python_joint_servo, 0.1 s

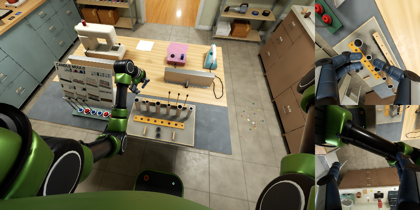R joints 29 80 128 20 115 -14, 234 -343 1587, 0 0 -100, 100 0 0, 126, tips 0 -75 146, 12 74 147, -12 74 147. L joints 4 17 103 25 -90 144, 595 212 1090, -2 2 -100, 78 -63 -3, 22, tips 0 20 129, 12 -19 130, -12 -19 130. Torso joints 779. Base. Head 10 59. Camera 102 11 1769, 51 9 -86, 18 -98 0
right.servo_j([0.501, 1.388, 2.233, 0.349, 2.003, -0.244])
right.gripper.move(0.126)
right.move_thumb(0.000, -0.075, 0.146)
right.move_index(0.012, 0.074, 0.147)
right.move_middle(-0.012, 0.074, 0.147)
left.servo_j([0.070, 0.303, 1.804, 0.436, -1.574, 2.517])
left.gripper.move(0.022)
left.move_thumb(0.000, 0.020, 0.129)
left.move_index(0.012, -0.019, 0.130)
left.move_middle(-0.012, -0.019, 0.130)
torso.move(0.779)
base.move(0.000, 0.000, 0.000)
head.move(0.182, 1.026)

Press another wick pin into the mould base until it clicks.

right.servo_j([0.502, 1.388, 2.234, 0.349, 2.003, -0.245])
left.servo_j([-0.083, 0.357, 1.696, 0.383, -1.478, 2.591])
left.move_thumb(0.000, 0.021, 0.129)
left.move_index(0.012, -0.018, 0.130)
left.move_middle(-0.012, -0.020, 0.131)
head.move(0.181, 1.026)
